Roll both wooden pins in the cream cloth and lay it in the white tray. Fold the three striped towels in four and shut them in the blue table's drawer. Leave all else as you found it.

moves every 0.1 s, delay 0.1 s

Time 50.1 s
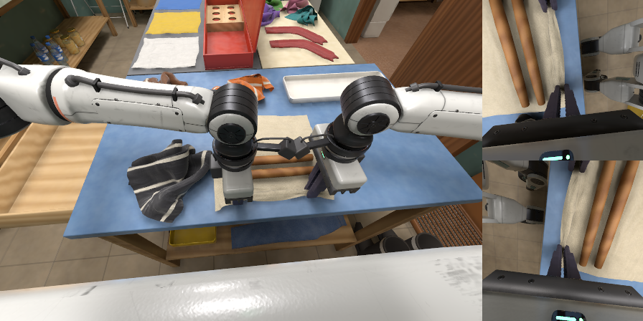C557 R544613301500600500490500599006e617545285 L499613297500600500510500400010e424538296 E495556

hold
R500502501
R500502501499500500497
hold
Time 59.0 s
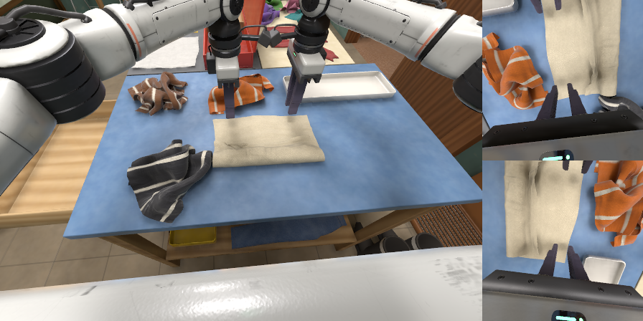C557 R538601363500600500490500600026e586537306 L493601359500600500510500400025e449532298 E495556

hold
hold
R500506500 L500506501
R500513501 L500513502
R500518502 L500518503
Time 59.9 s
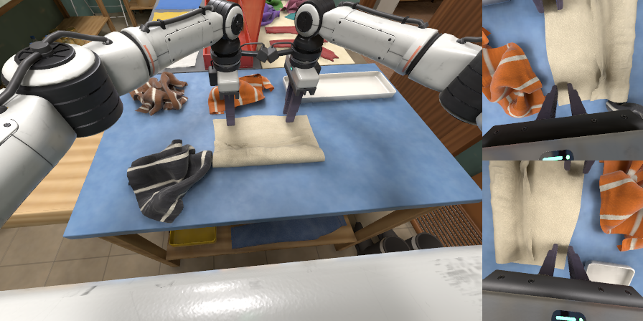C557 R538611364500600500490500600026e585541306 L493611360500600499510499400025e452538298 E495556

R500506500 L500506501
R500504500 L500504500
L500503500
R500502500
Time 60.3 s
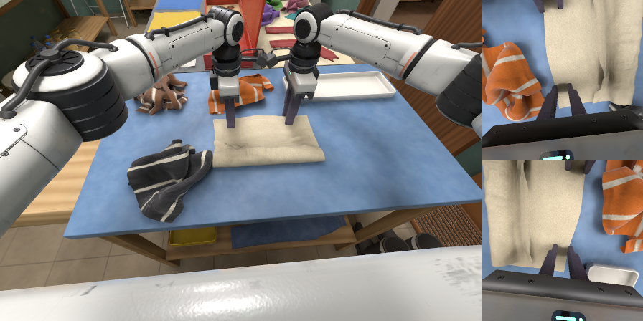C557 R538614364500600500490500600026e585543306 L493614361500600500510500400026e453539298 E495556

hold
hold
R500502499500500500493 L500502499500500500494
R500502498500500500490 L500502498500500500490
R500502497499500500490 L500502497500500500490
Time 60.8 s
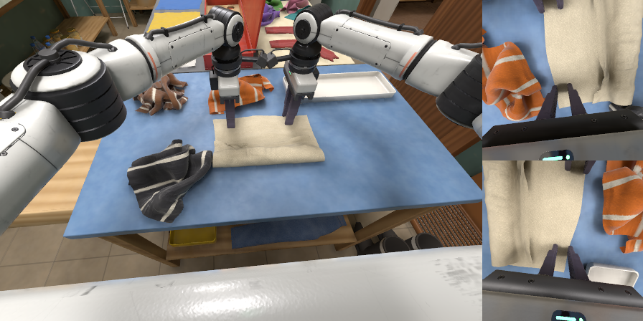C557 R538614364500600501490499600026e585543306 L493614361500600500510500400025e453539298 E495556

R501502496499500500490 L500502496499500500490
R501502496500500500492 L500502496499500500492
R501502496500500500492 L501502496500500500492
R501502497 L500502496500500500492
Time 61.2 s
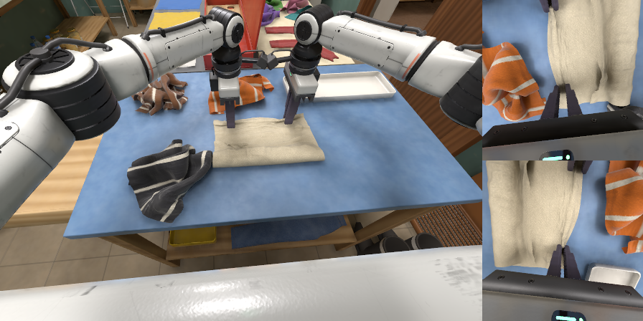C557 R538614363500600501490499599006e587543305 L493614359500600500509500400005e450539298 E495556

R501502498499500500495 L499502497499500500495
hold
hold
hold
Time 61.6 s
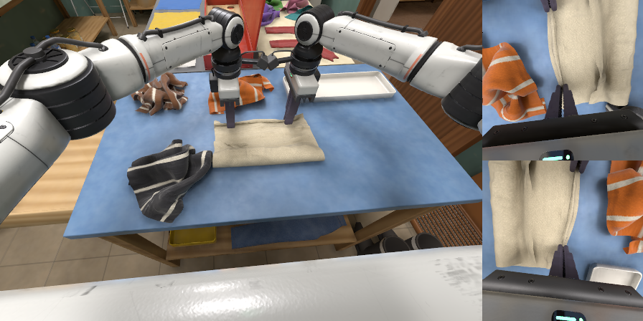C557 R538614362499600500490500599002e587543305 L493614359500600500509500400002e449539298 E495556

L500502500
hold
hold
R501497498 L500497498
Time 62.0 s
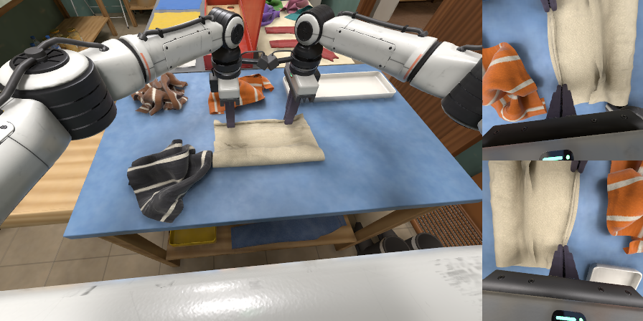C557 R538614362499600500490500599002e587543305 L493614359500600500509500400002e449539298 E495556

R501491497 L500491496
R500483497 L500484496
R501480496 L500480494
R501479495 L501479493
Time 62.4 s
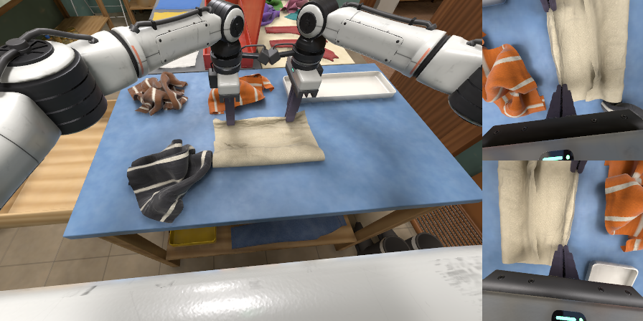C557 R538607360500600500490500599002e589541305 L493607356500600500509500400002e446536298 E495556

R501478493e502495501 L501478491e490485500
R501476487501500500500e512487496 L501476486501500500500e484481500
R502475481502500500500 L501475480502500501500e478483498
R502476476503500500500 L502476475503500501500
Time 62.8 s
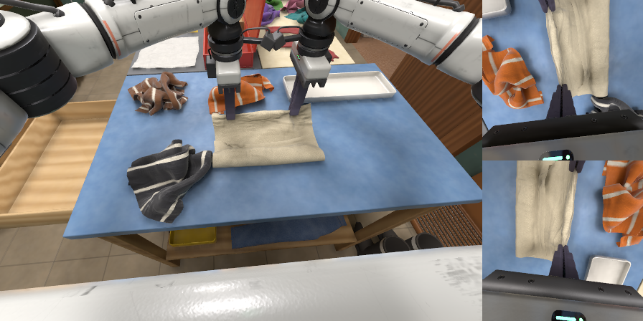C557 R539598356500600502490498599002e592537303 L494598352500600502510502400002e441530298 E495556

R503480473503500500500 L502480474503500500500
R503487473503500500500 L502487473503500500500
R503493474503500500500 L502493474502500500500
R503497475503500501500 L502496475502500501500
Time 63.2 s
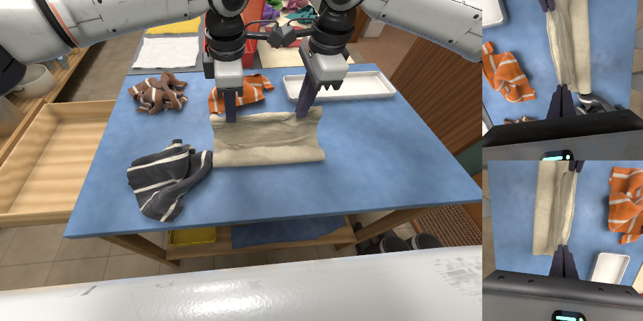C557 R540590345499600507490493599002e601533299 L495591340500600508510508401002e431525297 E495556

R502498476503500501500 L502497475503500501500
R502498476503500500500 L502498476504500501500e491492497
R503499476503500500500 L502500476503500500500e492491497
R503502476503500500500 L502502476503500500500e494496498
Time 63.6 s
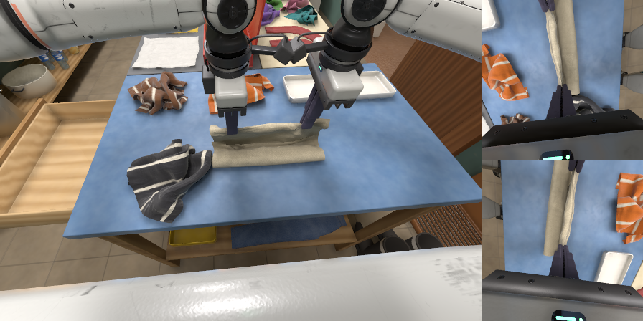C557 R541589332498599514490486598002e610534293 L496589328499599514510514401002e425521295 E495556

R502506476504500500500 L502506477504500501500e496499499
R502510477505500500500 L502510478505500501500
R502513478505500501500 L502513478505500501500
R502515480505500501500 L502515479505500500500
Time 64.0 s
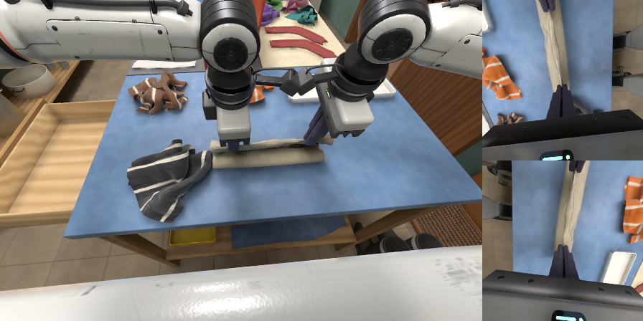C557 R542593322498598522490478597002e616536288 L497594318498598521510522403002e424521295 E495556

R502516482505500500500 L502515481505500500500
R502517484504500500500 L501517484504500501500
R502518486504500500500 L501518486504500501500
R502520487504500500500e505507494 L501519487504500500500
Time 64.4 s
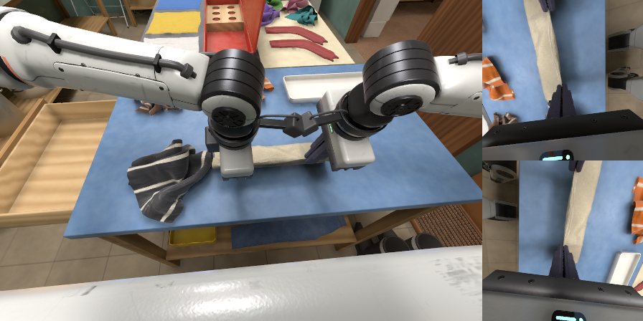C557 R543600315497596528490472596002e618538285 L498600311497596528509528404002e425523296 E495556

R501519489504500500500e505507495 L501519488504500500500
R501516491503500501500e505507494 L501517490503500501500
R501513493502500501500 L501513493503500501500
R500507496 L500507497
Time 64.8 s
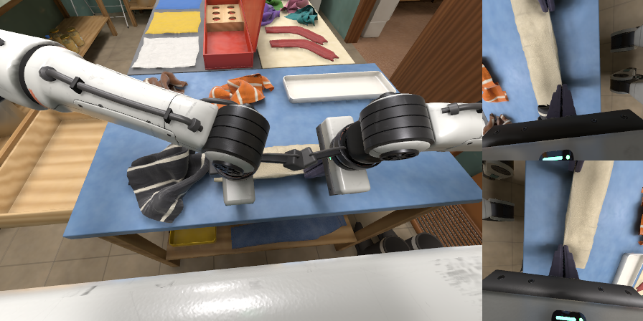C557 R543608311496594533491467594002e620542283 L498608306497594533509533406002e428527297 E495556

L499503499
hold
hold
R501502498499500499500 L500501499498500500500
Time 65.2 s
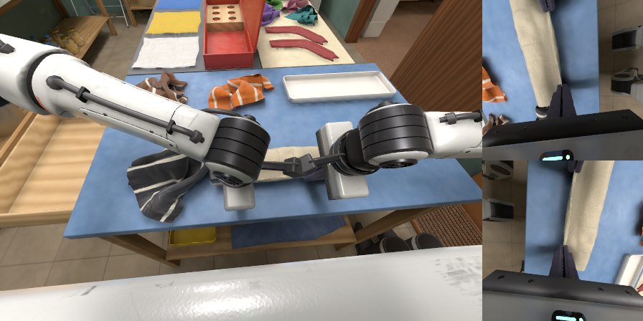C557 R543609310496594533491466594002e621543282 L498609305497594534509534406002e429528297 E495556

R501504497497500499500 L500503497496500500500
R500505496495500499500 L500505496495500500500
R500505496495500500500 L500505496495500499500
R501505496496500500500 L500505496496500499500
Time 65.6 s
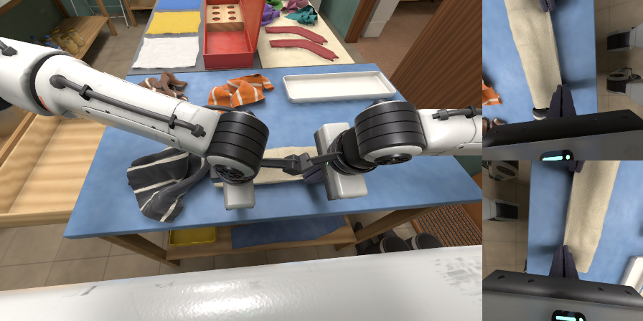C557 R543610309497596528490472595002e620543283 L498610304497596528509528405002e428529297 E495556

R501504497496500500500 L501504497497500500500
L501502498498500500500
L500500499499500500500
hold
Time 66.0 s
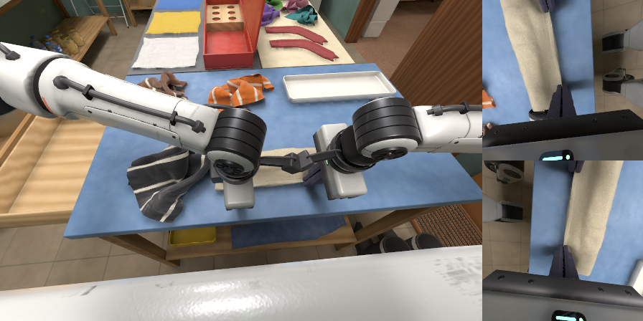C557 R543612308497597524490476597002e620543283 L499612303498597524510524403002e427530297 E495556

hold
R500500498499500499510 L500500499498500500510
R501500497497500499512 L500500498497500500512
R501500497496500500500 L500500497497500500500
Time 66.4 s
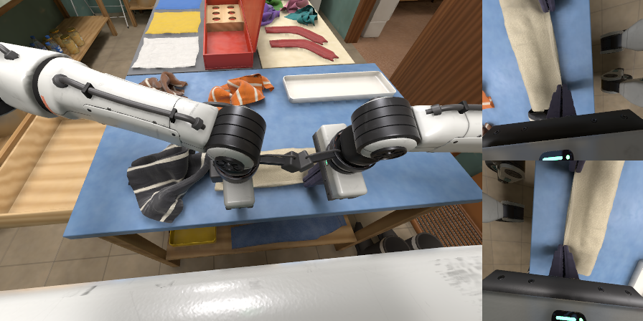C557 R543612307498597523490477597003e620543283 L498612303498597522510522403002e427530297 E495556

R500500497497500500500 L501500496497500500500
hold
hold
hold
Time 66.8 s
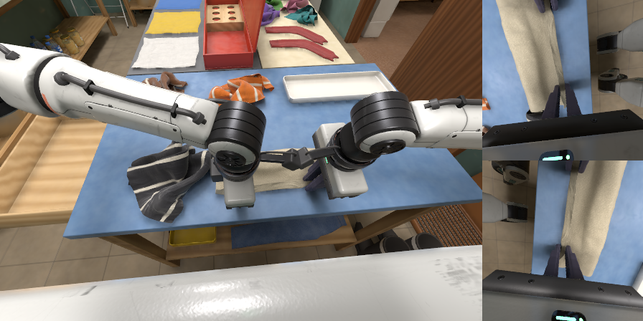C557 R543612306498598519490480598014e619543283 L499612302498598519510519402014e427531297 E495556

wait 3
R501500496497500500503 L500500496497500499503
R501499491494500499504 L500499492494500499504
R501498489493500499500 L500499490493500499500e498498499
R501498489492500499500e499497502 L501498489492500500506e499500499
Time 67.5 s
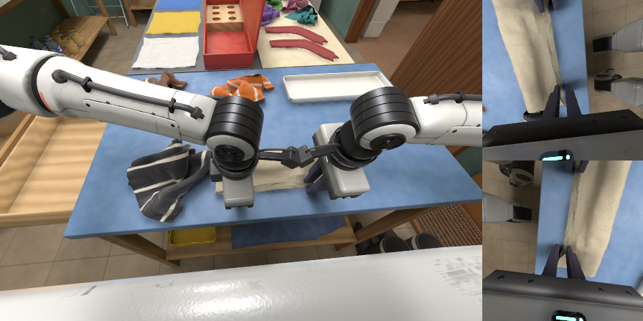C557 R544611303499599512490488599018e619542284 L499611299499599512510512401014e426530297 E495556

R501497490493500499500 L501497490493500500500e500502500
R500496492494500500509 L501496492494500499500
R500493495495500500500 L500492494496500499500
R500489500497500500507 L499486496497500500504
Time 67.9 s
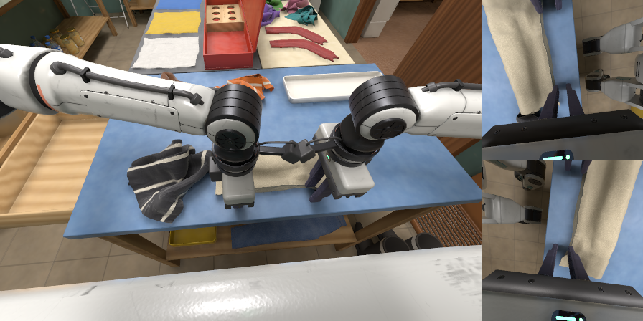C557 R544610300499600503490496599027e619542285 L499610295500600503510503401020e425532296 E495556

R499485501498500499500 L497480498498499500500
R498483502498500499506 L496476499498498500500
R497485503 L495476498499498500500
R497489504499500500506 L495478499499498500504
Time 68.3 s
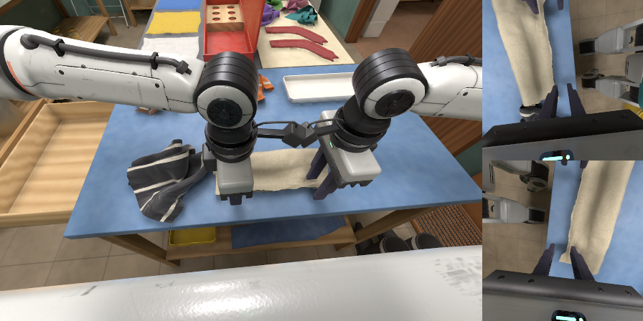C557 R543603300500600500490500599040e617539286 L498601294500600500512500401024e423528296 E495556

R496494505 L491482499499497500500
R494497507500500500505 L486485501500496500500
R491499509 L478486502500494500500
R488499511500500500506 L472487503500493500504
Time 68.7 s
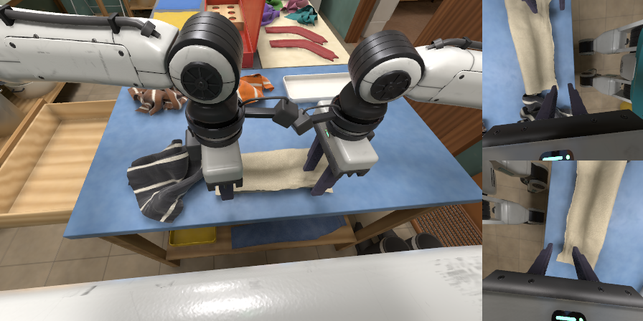C557 R540601303500600500490500599051e614538289 L491592294500600500518500402028e416523293 E495556

R486499513 L466488504500492500500e469492485
R485499515501500500505 L462488504500491501500e466492482
R484499516 L458488504499490501500e462496478
R483499516500500500506 L456489506500490500503e462498474
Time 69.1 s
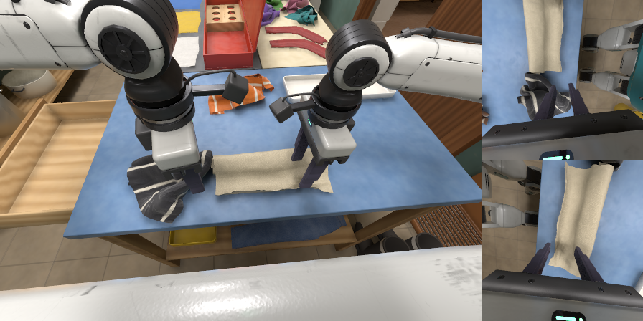C557 R534600310500600500490500599062e607538295 L474586296500600500532500405032e400521285 E495556

R483500517 L455490506500490500500
R483500517500500501505 L455490506500490501500
R484499516 L456491505500490501500
R484499515501500500506 L458492505499490501504
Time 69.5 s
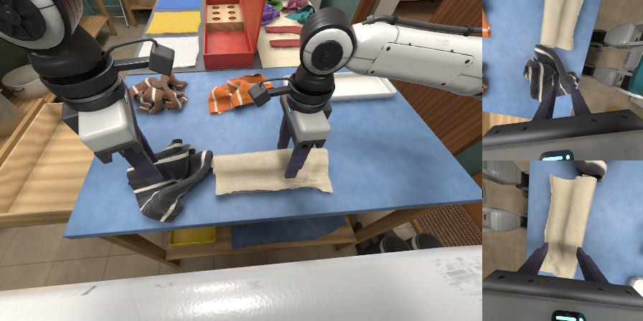C557 R527600316500600499490501599073e601538299 L457582298500600501544500410035e388521275 E495556

R486499514 L463493505499491501500
R488500512501500500505 L467494505500493500500
R491500509 L474495503500494500500
R492500507 L481496502500495501500
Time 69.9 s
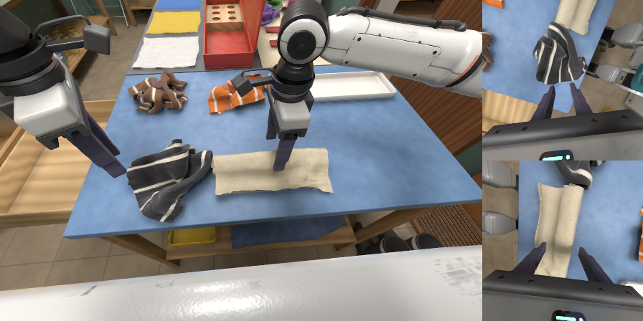C557 R521600322500600500490500599084e594538302 L441579300501600500556499417039e378523263 E495556

L490498502
hold
hold
R500500500 L500500500
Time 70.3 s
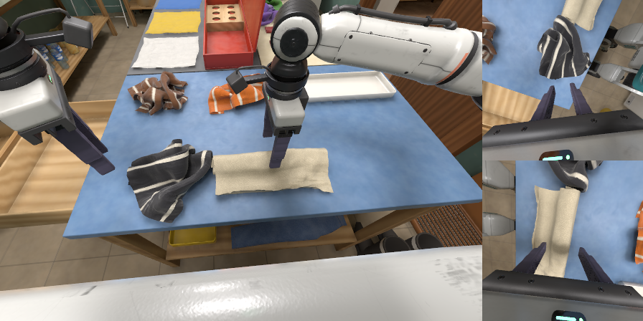C557 R520600323500600500490500599084e592538303 L437578301500600500558500419039e376523259 E495556

R500501500
R500505500
R500509499502500500496
R500513498503500500500e502502499
R500516498503500501494 Le500496499
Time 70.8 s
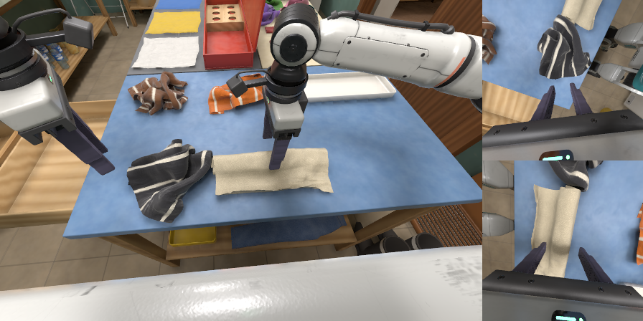C557 R520602323500600502490498599084e593539303 L437578301500600500558500419039e376523259 E495556

R500517499504500501500
R500516498503500500500
R499513498502500500500
R499510499502500500500
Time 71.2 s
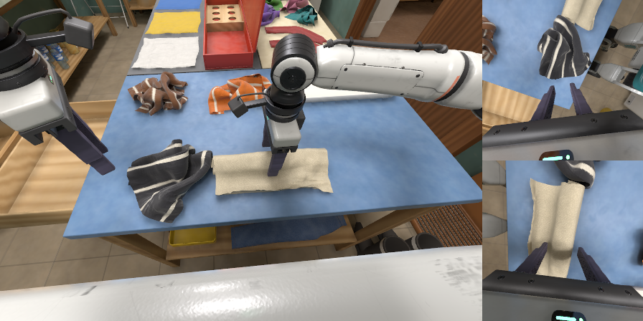C557 R520609322499600507490493599078e594541302 L437579301500600500558500419039e376522259 E495556

R500506499
hold
hold
R500500501500500501496
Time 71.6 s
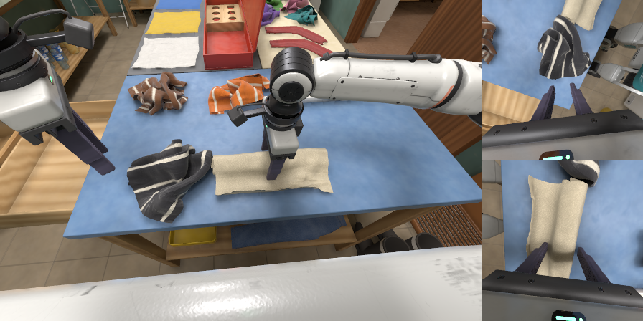C557 R520612322499600508490492599078e594543302 L437579301500600500558500419039e376522259 E495556

hold
hold
R500500500500500499496
hold
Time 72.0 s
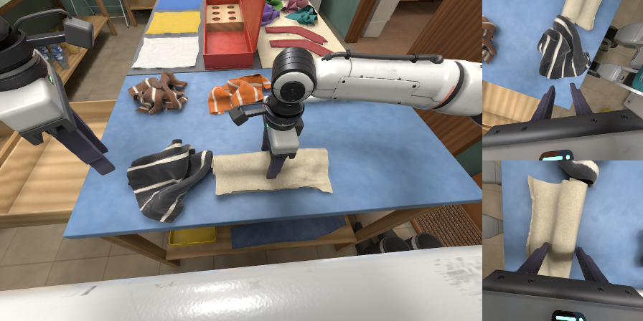C557 R520612322499600508490492599070e594543302 L437579301500600500558500419039e376522259 E495556

R500500500500500500496
hold
R500500500500500500496
hold
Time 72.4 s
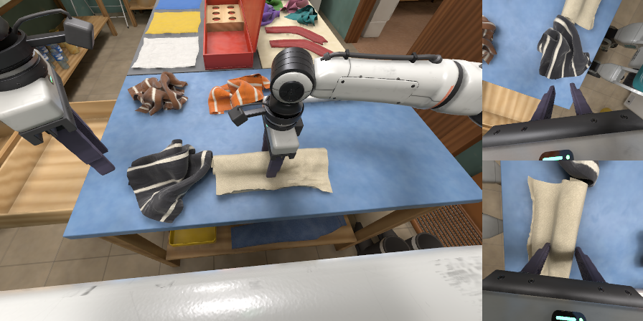C557 R520612322499600508490492599062e594543302 L437579301500600500558500419039e376522259 E495556

R500500500500500500496
hold
R500499500500500500496
hold
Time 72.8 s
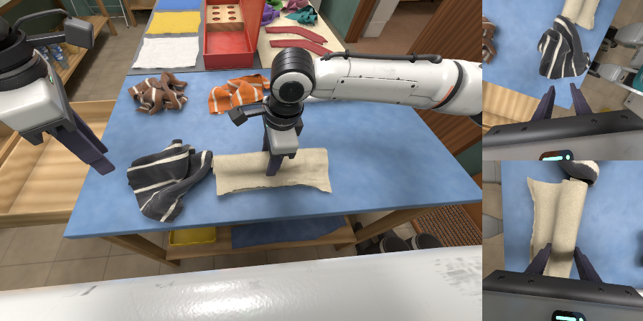C557 R520612322499600508490492599054e594543302 L437579301500600500558500419039e376522259 E495556

R500500500500500500496
hold
R500500500500500500496
hold
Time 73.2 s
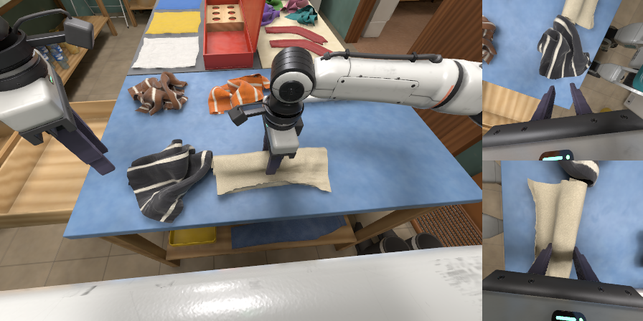C557 R520612322499600508490492599050e594543302 L437579301500600500558500419039e376522259 E495556

R500500500500500500496
hold
hold
R501495501
R502489502
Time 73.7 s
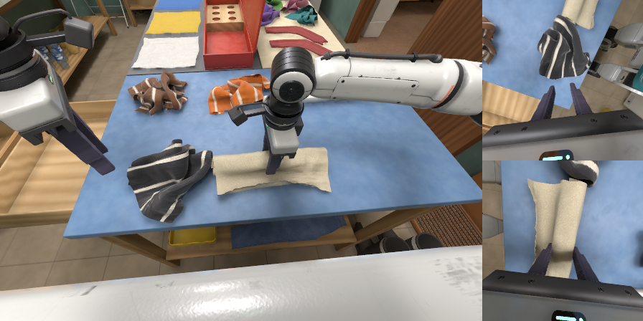C557 R520612322499600508490492599050e594543302 L437579301500600500558500419039e376522259 E495556

R503483503501500500500
R504480503
R504478504
R504477504
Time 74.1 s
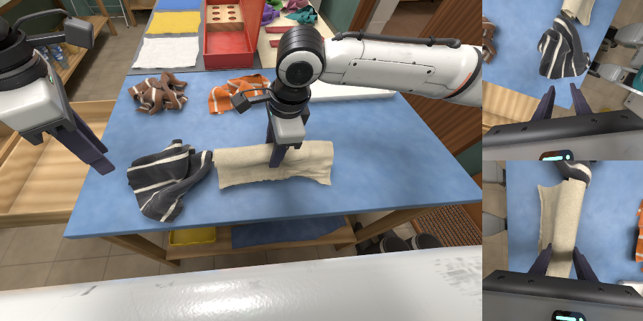C557 R521603324499600509490491599050e595539302 L437579301500600500558500419039e376522259 E495556

R504478504501500500500
R504480503
R504484502
R502488502
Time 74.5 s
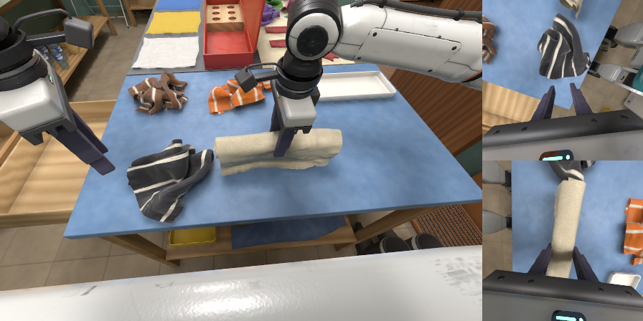C557 R523595325499599510490490599050e596535301 L437579301500600500558500419039e376522259 E495556

R501493502
hold
hold
hold
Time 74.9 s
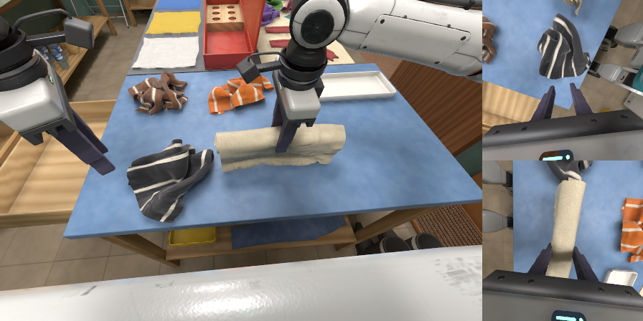C557 R523592326499599510490490599050e597534301 L437579301500600500558500419039e376522259 E495556

hold
hold
hold
hold
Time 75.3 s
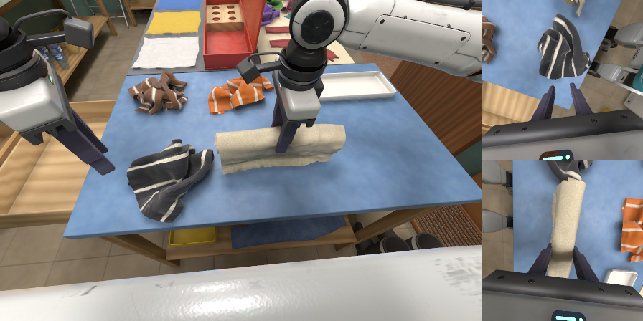C557 R523592326499599510490490599050e597534301 L437579301500600500558500419039e376522259 E495556

hold
hold
hold
hold
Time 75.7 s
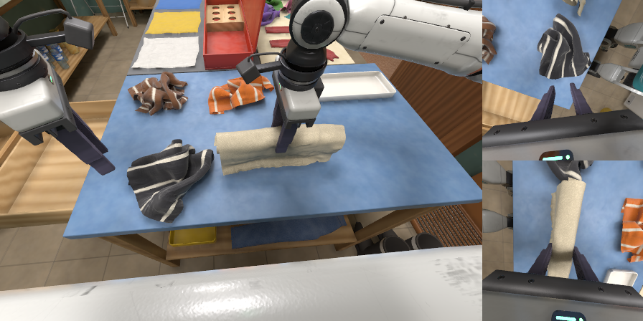C557 R523593326499599510490490599050e597534301 L437579301500600500558500419039e376522259 E495556

hold
hold
hold
hold
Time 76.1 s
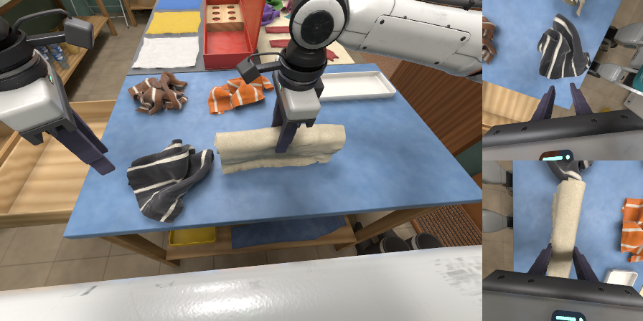C557 R523593326499599510490490599050e597534301 L437579301500600500558500419039e376522259 E495556

hold
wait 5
R509499505501500500500
R519499510
R526499514501500501500
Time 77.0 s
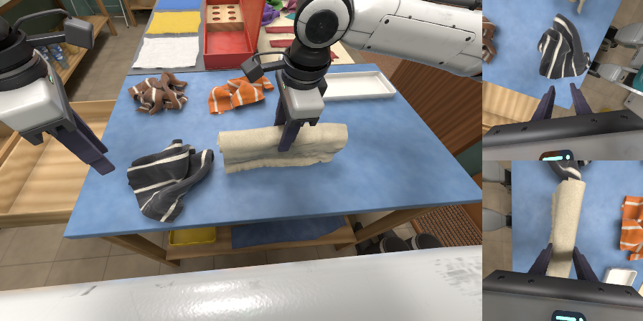C557 R526592327499599511490489599050e598534301 L437579301500600500558500419039e376522259 E495556

R531499517e523499487
R536499519502500500500e523497484
R539498521e524499483
R541498522502501499500e522500483
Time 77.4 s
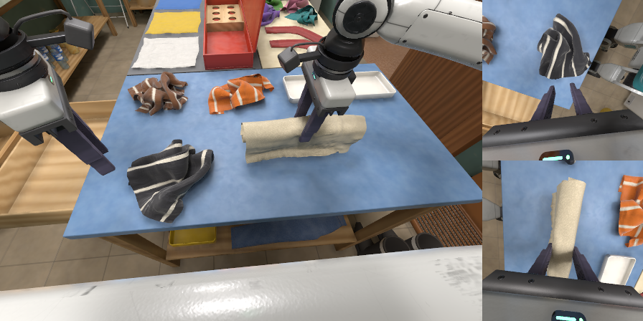C557 R541592335498599513490487599050e608534295 L437579301500600500558500419039e376522259 E495556

R542499523503501499500e519499483
R541499525503500500500
R540498526502500500500
R537498526502500500500
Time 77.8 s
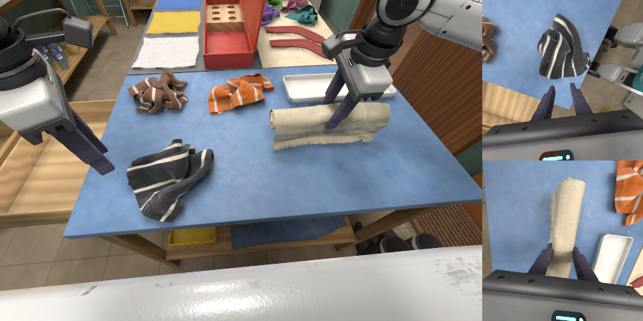C557 R559591346498599516490484598050e616534287 L437578301500600500558500419039e376522259 E495556

R533499526503500500500
R528499525504500500500
R523499525504500500500
R517499527504500500500
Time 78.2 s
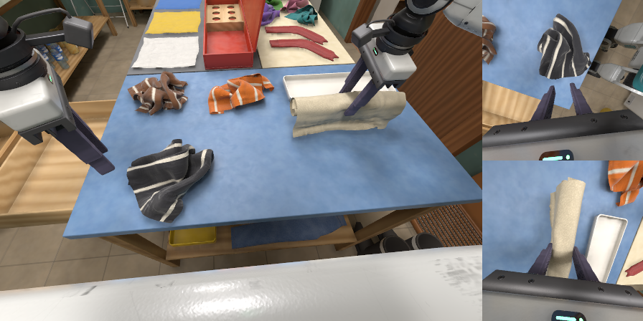C557 R574591359497598520490479597050e619535284 L437578301500600500558500419039e376522259 E495556

R513499528504500500500
R511499530505500500500
R511500533505501500500e491498509
R510500535506500500500
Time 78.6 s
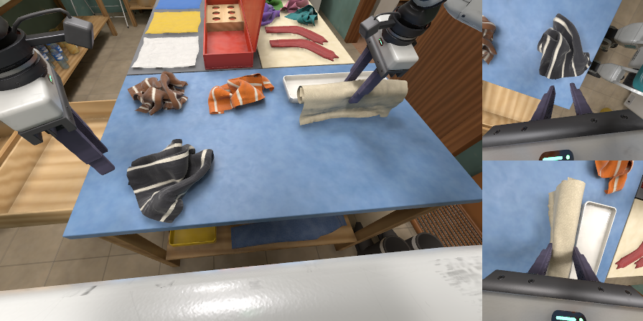C557 R579591370497597526490474596050e617535287 L437578301500600500558500419039e376522259 E495556

R510499537507500500500
R509500537507500501500
R507500537507500501500
R506500536507500500500
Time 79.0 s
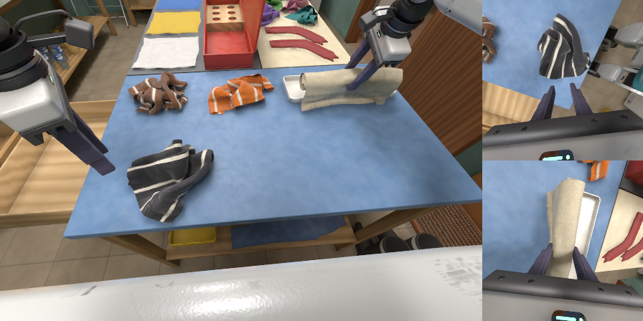C557 R583592387496594534491466593050e611536292 L437579301500600500558500419039e376522259 E495556

R505499534508500500500
R504500531507500500500
R503500529506501500500
R502500525506501500500
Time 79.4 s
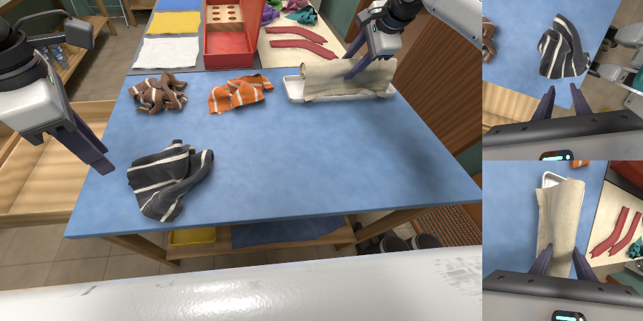C557 R585592403496590544491456589050e600537299 L437579301500600500558500419039e376522259 E495556

R501501521506500500500
R500503517505500501500
R499506515504500501500
R499508513504500500500
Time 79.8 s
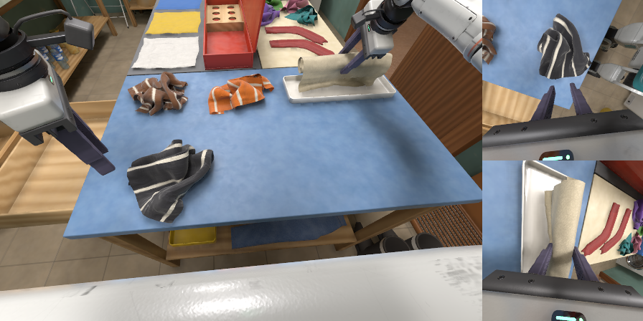C557 R586593410495587550492450586050e596538301 L437579301500600500558500419039e376522259 E495556

R499510511504500500500
R500510509503500500500
R499507507502500500500
R500503503
